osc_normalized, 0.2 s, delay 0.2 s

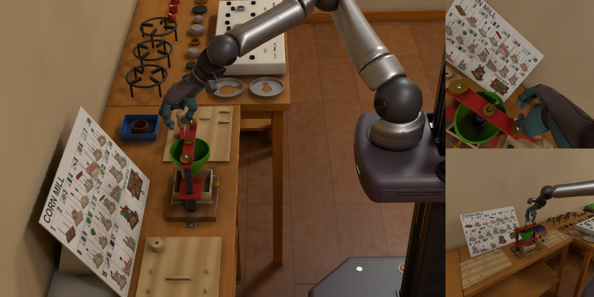R 609 -34 205, 1 0 -100, 100 3 1, 14, tips 7 45 117, 24 74 125, 6 74 126, -10 41 66, -21 39 60. Base. Camera 389 1398 1279, 6 -78 -63, -100 -4 -5

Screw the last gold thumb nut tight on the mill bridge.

[-0.010, -0.010, 0.001, -0.011, -0.005, 0.058, -0.50, 0.030, -0.008, 0.001, 0.000, 0.000, 0.000, 0.000, 0.000, 0.000, 0.000, 0.000, 0.000, 0.000, 0.000, 0.000, 0.000, 0.000, 0.000]
